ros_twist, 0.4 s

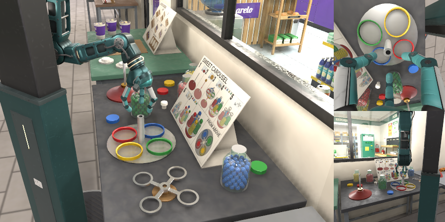R 147 -253 157, 1 3 -100, 1 100 3, 66, tips 0 -42 153, 36 21 153, -35 20 152. Base. Camera -659 -889 706, 74 47 -49, 54 -84 1

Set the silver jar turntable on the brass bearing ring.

twist: {linear: {x: -0.028, y: -0.016, z: -0.013}, angular: {x: -0.04, y: 0.00, z: -0.05}}
gripper: {position: 0.066}
thumb: {thumb_x: 0.000, thumb_y: 0.000, thumb_z: 0.000}
index: {index_x: 0.000, index_y: 0.000, index_z: 0.000}
middle: {middle_x: 0.000, middle_y: 0.000, middle_z: 0.000}
cmd_vel: {linear: {x: 0.000, y: 0.000}, angular: {z: 0.000}}
